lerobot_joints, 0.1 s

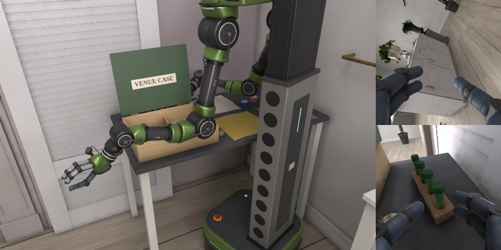R joints -12 14 81 71 -93 21, 577 92 73, 44 79 -43, 87 -49 0, 40, tips 0 -29 145, 12 28 146, -12 28 146. L joints 79 8 98 6 -66 20, 193 843 106, 2 98 -22, 31 -21 -93, 44, tips 0 31 146, 12 -30 147, -12 -30 146. Torso joints 589. Base. Camera -662 1035 715, 67 -58 -46, -67 -74 -4
{"right_j1.pos": -12.4, "right_j2.pos": 13.7, "right_j3.pos": 81.4, "right_j4.pos": 71.2, "right_j5.pos": -92.9, "right_j6.pos": 21.1, "right_grip.pos": 31, "right_thumb_x.pos": 0.0, "right_thumb_y.pos": -28.9, "right_thumb_z.pos": 145.3, "right_index_x.pos": 11.5, "right_index_y.pos": 27.9, "right_index_z.pos": 146.5, "right_middle_x.pos": -11.5, "right_middle_y.pos": 27.9, "right_middle_z.pos": 146.5, "left_j1.pos": 78.7, "left_j2.pos": 7.5, "left_j3.pos": 98.2, "left_j4.pos": 5.9, "left_j5.pos": -65.7, "left_j6.pos": 19.5, "left_grip.pos": 35, "left_thumb_x.pos": 0.0, "left_thumb_y.pos": 31.0, "left_thumb_z.pos": 145.5, "left_index_x.pos": 11.5, "left_index_y.pos": -29.8, "left_index_z.pos": 146.5, "left_middle_x.pos": -11.5, "left_middle_y.pos": -29.8, "left_middle_z.pos": 146.5, "t1.pos": 589.1, "forward.pos": 0.0, "left.pos": 0.0, "turn_left.pos": 0.0}

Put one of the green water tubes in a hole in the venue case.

{"right_j1.pos": -14.3, "right_j2.pos": 16.1, "right_j3.pos": 76.2, "right_j4.pos": 70.9, "right_j5.pos": -90.3, "right_j6.pos": 19.1, "right_grip.pos": 32, "right_thumb_x.pos": 0.0, "right_thumb_y.pos": -29.1, "right_thumb_z.pos": 145.0, "right_index_x.pos": 11.5, "right_index_y.pos": 28.2, "right_index_z.pos": 146.5, "right_middle_x.pos": -11.5, "right_middle_y.pos": 28.2, "right_middle_z.pos": 146.5, "left_j1.pos": 78.7, "left_j2.pos": 7.5, "left_j3.pos": 98.2, "left_j4.pos": 5.9, "left_j5.pos": -65.7, "left_j6.pos": 19.5, "left_grip.pos": 35, "left_thumb_x.pos": 0.0, "left_thumb_y.pos": 30.9, "left_thumb_z.pos": 145.5, "left_index_x.pos": 11.5, "left_index_y.pos": -30.7, "left_index_z.pos": 146.9, "left_middle_x.pos": -11.5, "left_middle_y.pos": -30.7, "left_middle_z.pos": 146.9, "t1.pos": 589.1, "forward.pos": -0.1, "left.pos": 0.2, "turn_left.pos": 0.0}
